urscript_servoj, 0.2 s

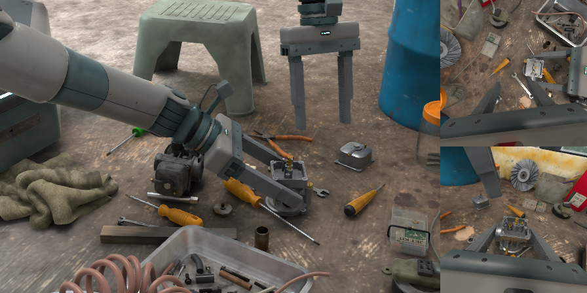R joints 70 -3 -119 65 5 -38 -78, 756 187 45, 73 42 -54, 50 -87 0, 88. L joints 90 35 -114 70 -78 50 -13, 775 269 141, 22 -20 -96, -69 -72 -1, 74. Torso joints 17. Camera 1064 -588 590, -44 75 -50, 86 51 1
servoj([1.2260, -0.0583, -2.0741, 1.1287, 0.0816, -0.6639, -1.3530]) # right
rq_move(80) # right
servoj([1.5674, 0.6150, -1.9922, 1.2194, -1.3640, 0.8748, -0.2247]) # left
rq_move(107) # left
set_torso([0.017])

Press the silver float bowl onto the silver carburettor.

servoj([1.2265, -0.0582, -2.0741, 1.1287, 0.0845, -0.6625, -1.3532]) # right
rq_move(96) # right
servoj([1.6352, 0.6255, -2.1253, 1.3303, -1.5423, 0.7499, 0.3931]) # left
